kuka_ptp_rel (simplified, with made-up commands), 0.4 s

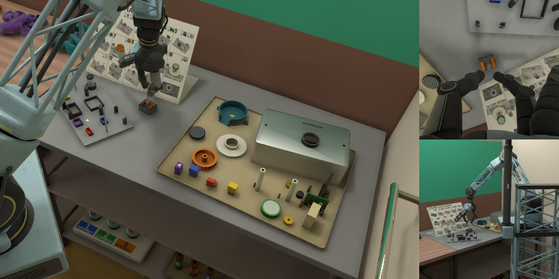R joints -16 42 34 104 -29 41 -34, 556 449 957, -1 6 -100, -16 99 6, 18, tips 0 -22 176, 30 125 157, 0 19 178, -30 124 157. Torso joints 552. Base. Camera 196 -561 1823, 37 59 -72, 89 -44 9

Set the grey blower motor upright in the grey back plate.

PTP_REL {A1 -1.34, A2 2.15, A3 -1.85, A4 0.57, A5 -1.57, A6 -2.87, A7 1.26}
GRIP(17.4)
